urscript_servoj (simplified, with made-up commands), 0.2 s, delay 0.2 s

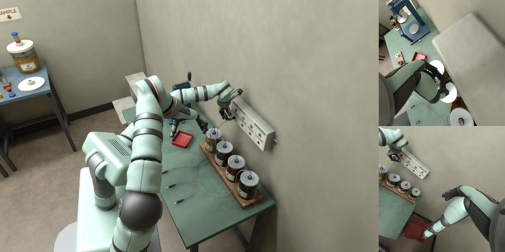R joints 168 35 -93 69 164 -120 109, 340 64 1394, 0 0 -100, 100 0 0, 81, tips 13 -10 103, 18 89 104, 3 90 105. L joints 103 67 -88 51 -114 108 -93, 634 420 1062, 35 -47 -81, 30 -77 57, 0, tips 13 -32 89, 16 -45 92, 6 -37 53. Torso joints 224. Base. Camera 212 -526 1981, 16 71 -68, 97 -24 -2
right: servoj([2.9359, 0.6053, -1.6203, 1.1994, 2.8600, -2.0881, 1.9009])
right: rq_move(0)
right: set_thumb([0.013, -0.010, 0.103])
right: set_index([0.018, 0.089, 0.104])
right: set_middle([0.003, 0.090, 0.105])
left: servoj([1.7901, 1.1668, -1.5436, 0.8980, -1.9945, 1.8882, -1.6152])
left: rq_move(255)
left: set_thumb([0.013, -0.032, 0.089])
left: set_index([0.016, -0.045, 0.092])
left: set_middle([0.006, -0.037, 0.053])
set_torso([0.224])
set_base([0.000, 0.000, 0.0000])

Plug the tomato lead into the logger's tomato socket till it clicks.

right: servoj([2.9425, 0.6081, -1.6204, 1.2045, 2.8641, -2.0898, 1.9054])
left: servoj([1.7898, 1.1807, -1.5414, 0.9198, -1.9942, 1.8877, -1.6058])
left: rq_move(254)
left: set_thumb([0.016, -0.041, 0.086])
left: set_index([0.018, -0.034, 0.086])
left: set_middle([0.006, -0.037, 0.054])
set_base([0.000, 0.000, 0.0003])
